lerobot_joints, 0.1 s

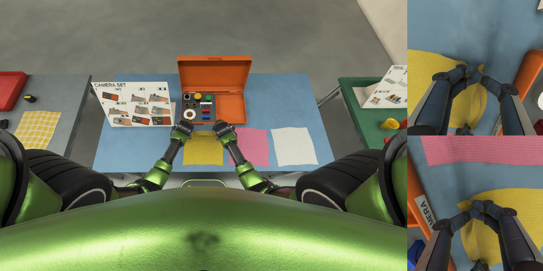R joints -22 -6 87 -18 -45 -151, 452 -97 19, -3 0 -100, -100 -2 3, 0, tips 0 0 140, 12 3 144, -12 3 144. L joints -21 -5 85 -18 -47 -149, 455 99 18, -5 0 -100, 100 2 -5, 0, tips 0 2 141, 12 -5 144, -12 -2 143. Torso joints 823. Base. Head 0 69. Camera 89 0 953, 36 0 -93, 0 -100 0
{"right_j1.pos": -21.9, "right_j2.pos": -6.1, "right_j3.pos": 86.6, "right_j4.pos": -18.0, "right_j5.pos": -45.2, "right_j6.pos": -150.5, "right_grip.pos": 0, "right_thumb_x.pos": 0.0, "right_thumb_y.pos": -0.1, "right_thumb_z.pos": 140.1, "right_index_x.pos": 11.5, "right_index_y.pos": 3.2, "right_index_z.pos": 143.7, "right_middle_x.pos": -11.5, "right_middle_y.pos": 3.2, "right_middle_z.pos": 143.6, "left_j1.pos": -21.3, "left_j2.pos": -4.8, "left_j3.pos": 85.4, "left_j4.pos": -18.1, "left_j5.pos": -47.1, "left_j6.pos": -149.3, "left_grip.pos": 0, "left_thumb_x.pos": 0.0, "left_thumb_y.pos": 2.5, "left_thumb_z.pos": 140.8, "left_index_x.pos": 11.5, "left_index_y.pos": -4.7, "left_index_z.pos": 143.9, "left_middle_x.pos": -11.5, "left_middle_y.pos": -2.1, "left_middle_z.pos": 143.2, "t1.pos": 823.3, "forward.pos": 0.0, "left.pos": 0.0, "turn_left.pos": 0.0, "pan.pos": 0.0, "tilt.pos": 68.7}

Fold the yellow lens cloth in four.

{"right_j1.pos": -21.8, "right_j2.pos": -6.5, "right_j3.pos": 88.8, "right_j4.pos": -17.1, "right_j5.pos": -47.3, "right_j6.pos": -151.6, "right_grip.pos": 0, "right_thumb_x.pos": 0.0, "right_thumb_y.pos": 13.5, "right_thumb_z.pos": 132.1, "right_index_x.pos": 11.5, "right_index_y.pos": -10.5, "right_index_z.pos": 136.7, "right_middle_x.pos": -11.5, "right_middle_y.pos": -9.2, "right_middle_z.pos": 137.3, "left_j1.pos": -21.4, "left_j2.pos": -5.5, "left_j3.pos": 87.7, "left_j4.pos": -17.8, "left_j5.pos": -48.6, "left_j6.pos": -149.8, "left_grip.pos": 0, "left_thumb_x.pos": 0.0, "left_thumb_y.pos": -11.9, "left_thumb_z.pos": 131.9, "left_index_x.pos": 11.5, "left_index_y.pos": 9.3, "left_index_z.pos": 136.9, "left_middle_x.pos": -11.5, "left_middle_y.pos": 9.5, "left_middle_z.pos": 137.3, "t1.pos": 823.3, "forward.pos": -0.1, "left.pos": 0.1, "turn_left.pos": 0.0, "pan.pos": 0.0, "tilt.pos": 68.6}
